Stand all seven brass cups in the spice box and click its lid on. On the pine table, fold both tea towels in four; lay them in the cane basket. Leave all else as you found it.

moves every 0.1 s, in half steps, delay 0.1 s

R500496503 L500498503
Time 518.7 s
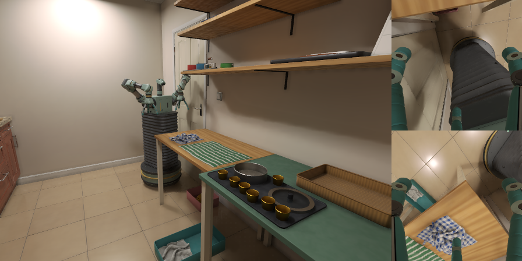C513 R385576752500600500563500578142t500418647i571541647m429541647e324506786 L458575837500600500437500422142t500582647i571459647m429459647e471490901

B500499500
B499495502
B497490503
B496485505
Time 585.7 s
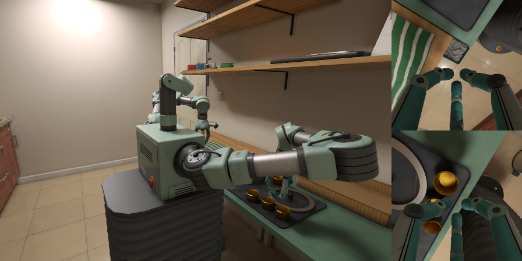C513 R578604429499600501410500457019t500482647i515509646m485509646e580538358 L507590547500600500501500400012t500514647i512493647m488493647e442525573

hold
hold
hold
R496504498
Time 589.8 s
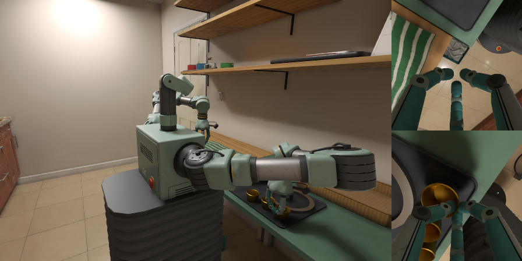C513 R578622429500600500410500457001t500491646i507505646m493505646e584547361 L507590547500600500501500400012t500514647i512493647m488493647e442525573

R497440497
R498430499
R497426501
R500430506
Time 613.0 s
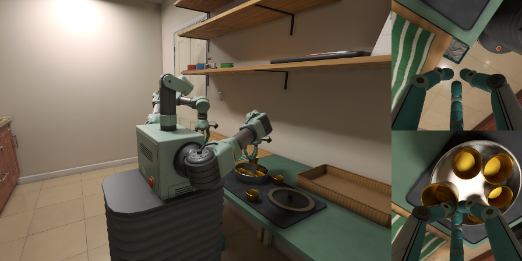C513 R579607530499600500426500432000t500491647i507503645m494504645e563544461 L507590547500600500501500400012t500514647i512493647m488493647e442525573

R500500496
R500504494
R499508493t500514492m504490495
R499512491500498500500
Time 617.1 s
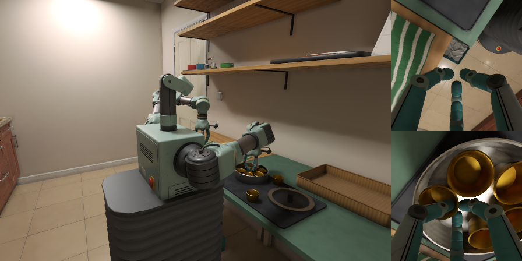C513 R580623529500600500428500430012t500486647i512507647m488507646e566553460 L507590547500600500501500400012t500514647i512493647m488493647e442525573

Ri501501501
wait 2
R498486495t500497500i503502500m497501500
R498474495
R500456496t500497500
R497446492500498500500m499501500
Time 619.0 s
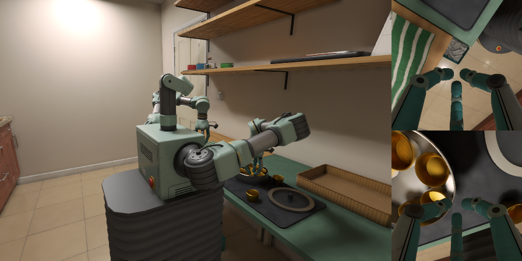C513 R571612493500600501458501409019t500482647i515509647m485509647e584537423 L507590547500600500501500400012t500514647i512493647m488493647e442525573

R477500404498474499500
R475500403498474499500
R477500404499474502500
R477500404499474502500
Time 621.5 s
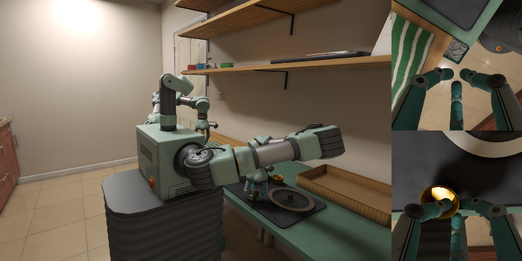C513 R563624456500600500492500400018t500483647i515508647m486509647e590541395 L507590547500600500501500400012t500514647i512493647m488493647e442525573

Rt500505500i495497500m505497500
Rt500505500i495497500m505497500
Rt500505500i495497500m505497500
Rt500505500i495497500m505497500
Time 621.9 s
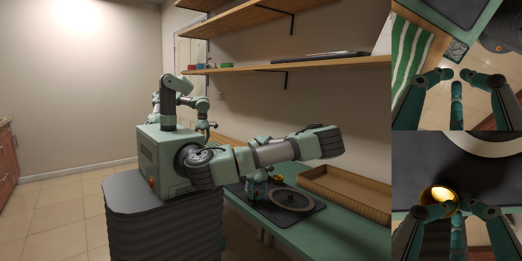C513 R563624456500600500492500400006t500489647i509505647m491506647e590541395 L507590547500600500501500400012t500514647i512493647m488493647e442525573

Rt500501499i498499499m502499499
Rt500505497i494496496m507496496
Rt500509495i489493492m511492492
Rt500512494i487491491m513491491
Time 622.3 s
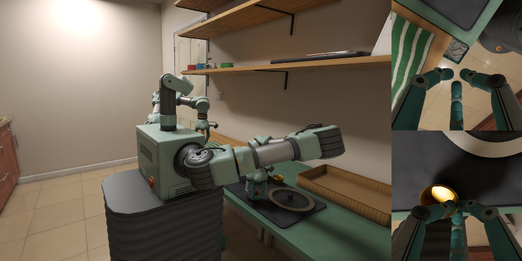C513 R563623456500600500492500400002t500490647i507505646m494505646e590541395 L507590547500600500501500400012t500514647i512493647m488493647e442525573

Rt500508496i492494495m507494495
Ri491494495
Rm506494496
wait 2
R499490497
R499480497
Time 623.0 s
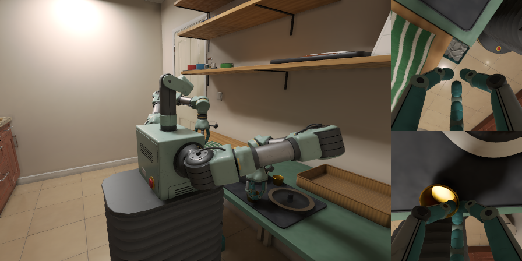C513 R563623456500600500492500400001t500490647i507505646m494505646e590541395 L507590547500600500501500400012t500514647i512493647m488493647e442525573

R499464497
R498452499m505493495
R498440499
R498430499
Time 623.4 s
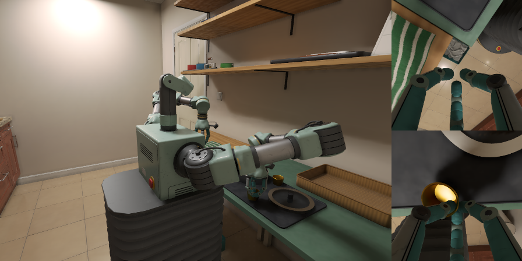C513 R563618456500600500492500400001t500490647i506504646m494504646e588537394 L507590547500600500501500400012t500514647i512493647m488493647e442525573

R499426502
R500430506500498500500e484454498
R503448523500494500500
R506466544500488500500i492494495m505494497
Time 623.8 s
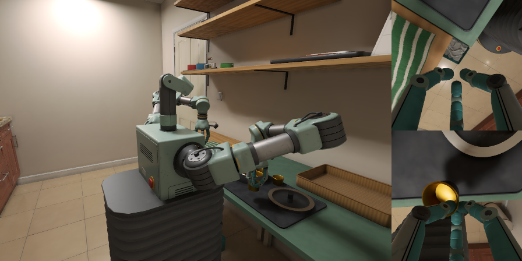C513 R563606457500600500493500400001t500490647i506504646m493504646e586529393 L507590547500600500501500400012t500514647i512493647m488493647e442525573

R507484561500484500500
R508494570500482500500
R509498573500482500500
R509498573500482500500
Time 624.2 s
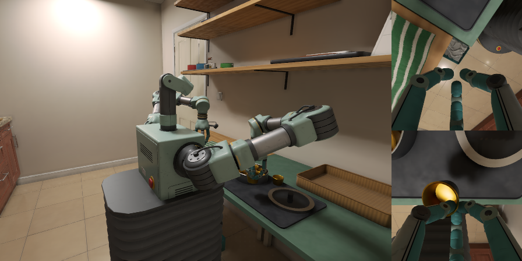C513 R564603467500600500502500400001t500490647i506504646m493504646e585528404 L507590547500600500501500400012t500514647i512493647m488493647e442525573

R509498573500482500500t500509495i493493494
R509498573500482500500
R509498573500482500500
R509498573502482501500
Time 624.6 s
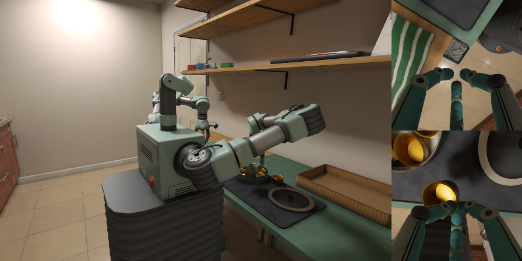C513 R566603481500600499513499401001t500490647i506504646m493504646e583528416 L507590547500600500501500400012t500514647i512493647m488493647e442525573

R509498573503482499500
R509498573503482499500
R509498573501482498500
R509498573500482500500i493493495m504495497
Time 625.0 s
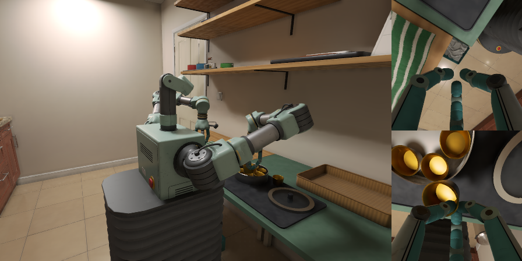C513 R568603494500600500524500403001t500490647i506504646m493504646e580530428 L507590547500600500501500400012t500514647i512493647m488493647e442525573

R509498573500482500500
R511498572502482501500
R511498572503482499500
R509498571503482499500
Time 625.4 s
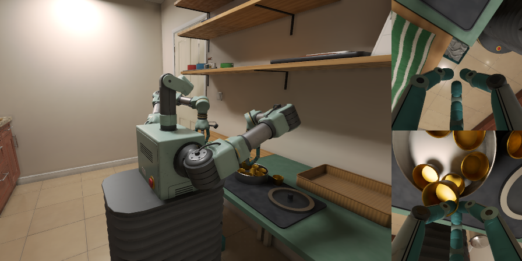C513 R570603507499600499534500406001t500490647i506504646m493504646e575532440 L507590547500600500501500400012t500514647i512493647m488493647e442525573

R509496573501482498500
R507496572500482500500
R507498566500484500500t501510495i493492495m503495498
R506502554500486500500
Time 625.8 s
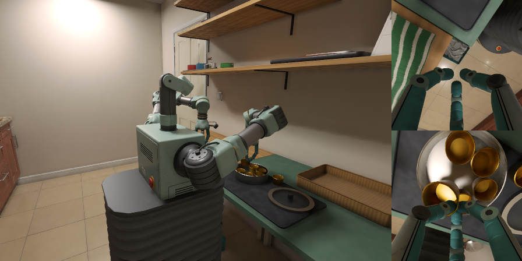C513 R571603520500600499544499410001t500490647i506504646m493504646e568535452 L507590547500600500501500400012t500514647i512493647m488493647e442525573

R505506539503490499500
R504510528503494499500
R501514513
R498514504
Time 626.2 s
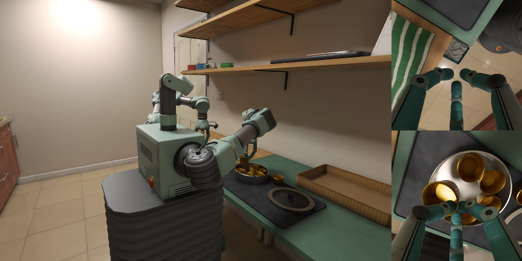C513 R572605528500600499549500413001t500490647i507504646m493504646e564539458 L507590547500600500501500400012t500514647i512493647m488493647e442525573

R499510497
hold
hold
hold
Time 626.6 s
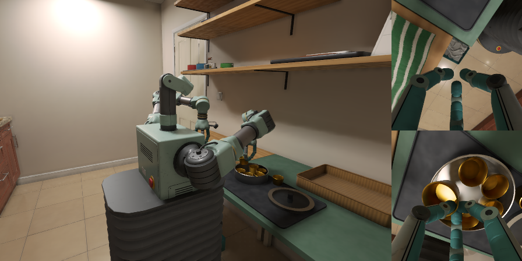C513 R572607528500600500549500413001t500490647i507504646m493504646e564540458 L507590547500600500501500400012t500514647i512493647m488493647e442525573

R499496497
hold
R499498497
R500502496
R500506496
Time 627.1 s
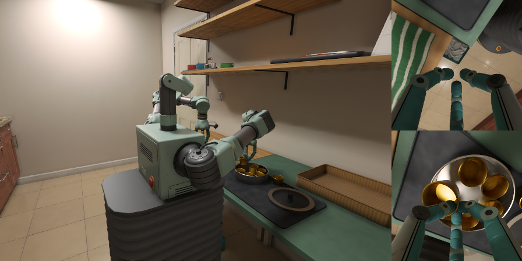C513 R572607528500600500549500413001t500490647i507504646m493504646e564540458 L507590547500600500501500400012t500514647i512493647m488493647e442525573

R500510494t501511494i493491494
R500512494
R500516494
R502520494
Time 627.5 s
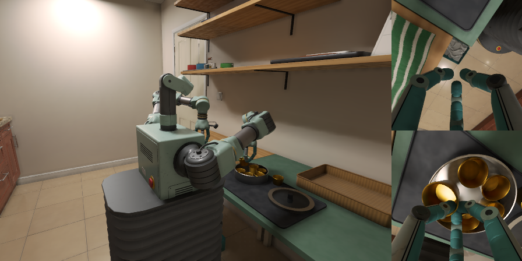C513 R573610528500600500549500413001t500490646i507504646m493504646e565541458 L507590547500600500501500400012t500514647i512493647m488493647e442525573

R502522494
R502522494
R500520496
R500522496
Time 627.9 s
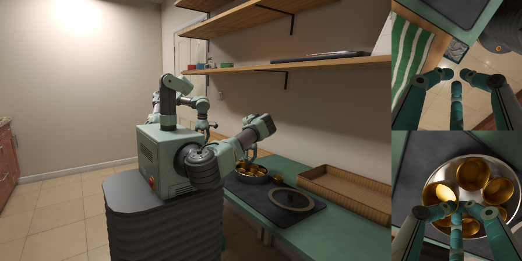C513 R573614528500600500549500413001t500490646i507504646m493504646e565544458 L507590547500600500501500400012t500514647i512493647m488493647e442525573

R497522497
R497522497
R497520497
R499520497
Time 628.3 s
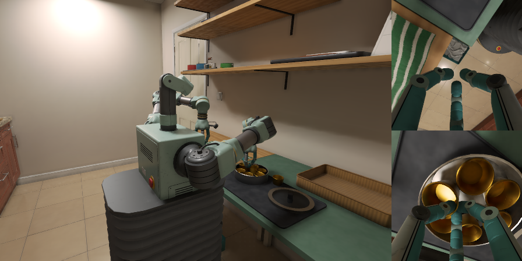C513 R573618528500600500549500413001t500490646i507504646m493504646e566546458 L507590547500600500501500400012t500514647i512493647m488493647e442525573

R499518497
R499514497
R496512498
R496508498
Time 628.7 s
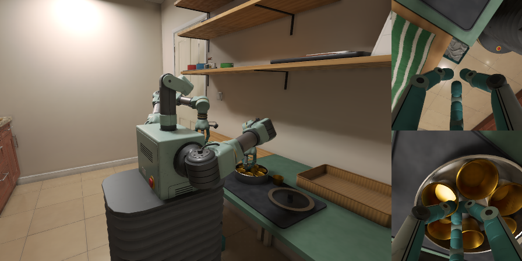C513 R573621528500600500549500413001t500490646i507504646m493504646e566548459 L507590547500600500501500400012t500514647i512493647m488493647e442525573

R496506498t501510495m502495498
R498504499
hold
Rt501511494i492491494m503495497
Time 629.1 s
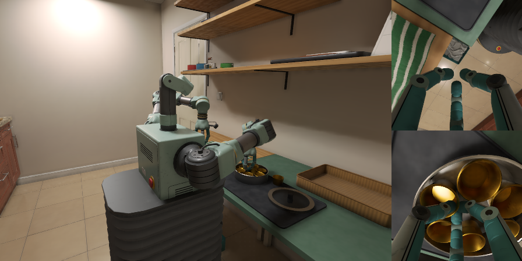C513 R573623528500600500549500413001t500490646i507504646m493504646e566549459 L507590547500600500501500400012t500514647i512493647m488493647e442525573

Rt501512494i491490493m504494496
Rt501513493i490489492m506493495
Rt501511494i491490493m504493497
Rt501508495i493491494m502495498
Rt501509495m503494498
Rt501509496i493492495m502495498
Rt500504498i497496498m501498499
Rt500501500i501500500m500500499
Rt500498500i501501500m499501500
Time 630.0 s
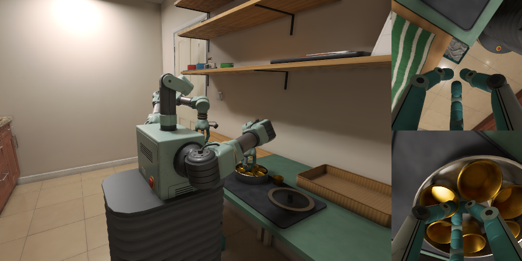C513 R573623528500600500549500413002t500490646i507505646m493505646e566549459 L507590547500600500501500400012t500514647i512493647m488493647e442525573

Rt500497500i503501500m497501500
Rt500497500m497501500
hold
Ri502500500m497500500
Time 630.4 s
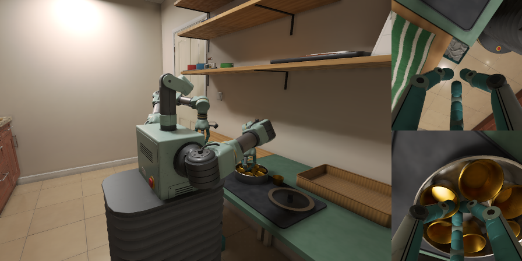C513 R573623528500600500549500413007t500487646i508506646m491506646e566549459 L507590547500600500501500400012t500514647i512493647m488493647e442525573

Ri503500500
hold
Ri503501500m497500501
hold
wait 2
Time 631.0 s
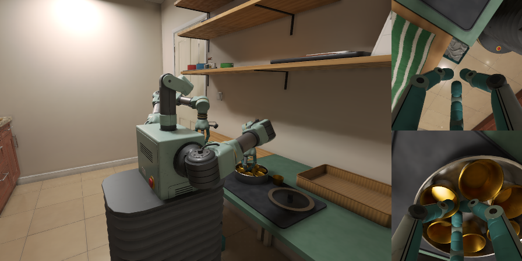C513 R573623528500600500549500413009t500487646i510507645m490506646e566549459 L507590547500600500501500400012t500514647i512493647m488493647e442525573

R497482497
R498464495i502500501
R500450496i501500501
R500450496m500501500
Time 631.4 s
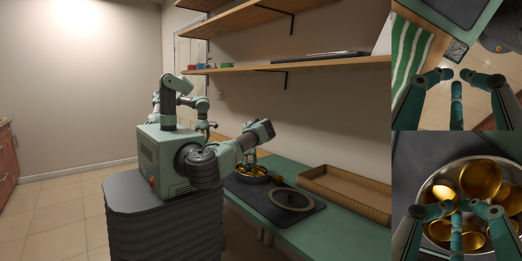C513 R573619528500600500549500413011t500487646i512507646m488506646e566547459 L507590547500600500501500400012t500514647i512493647m488493647e442525573

R500464496m500501500
R498480495t500499500
Ri501500500
R499496497
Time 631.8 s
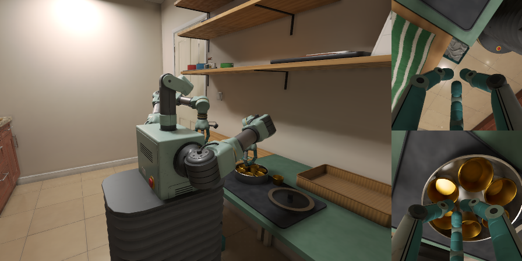C513 R573614528500600500549500413012t500486646i512507646m488507647e565544458 L507590547500600500501500400012t500514647i512493647m488493647e442525573

hold
hold
R503496493500502500500t500496500i504502500m496502500
R509492489500506500500t500487500i511506500m488506500
R518488484500510500500t500479500i518510500m482510500
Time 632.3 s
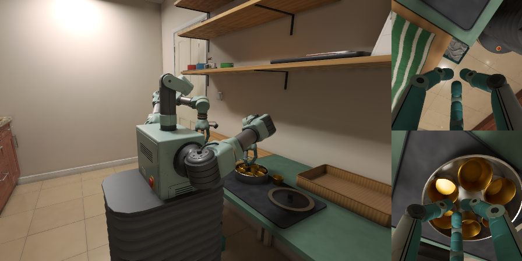C513 R574614528500600500548500412020t500481647i516509646m485509646e565544458 L507590547500600500501500400012t500514647i512493647m488493647e442525573

R522486479500512500500t500477500i522513500m477513500
R529484473500516500500t500481500i518511500m482511500
R535482467500518500500
R541482465500520500500i505503500
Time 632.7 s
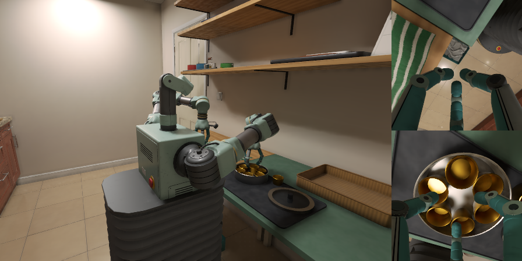C513 R578611524500600500540500408070t500457647i537522646m463521647e568542455 L507590547500600500501500400012t500514647i512493647m488493647e442525573

R542486466501520498500
R542490466501520498500
R543496464500518500500
R541498463500518500500
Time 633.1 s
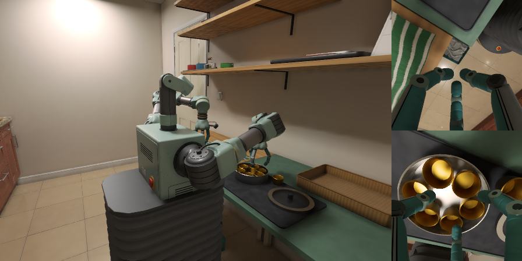C513 R586610519500600500529500404074t500455647i539522646m461523647e572541450 L507590547500600500501500400012t500514647i512493647m488493647e442525573

R541500463500518500500
R541500463500518500500
R544500462500518500500
R543500464500518500500
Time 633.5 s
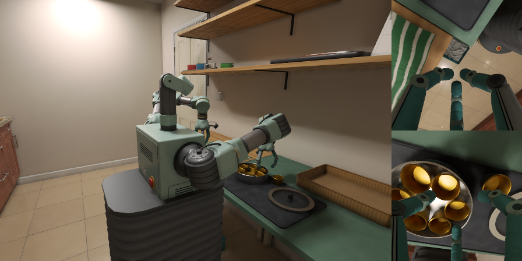C513 R594610513500600500519500402074t500455647i539522646m461523646e575541445 L507590547500600500501500400012t500514647i512493647m488493647e442525573

R543498464500518500500
R541498463500516500500
R543498464500518500500
R541500463501518498500
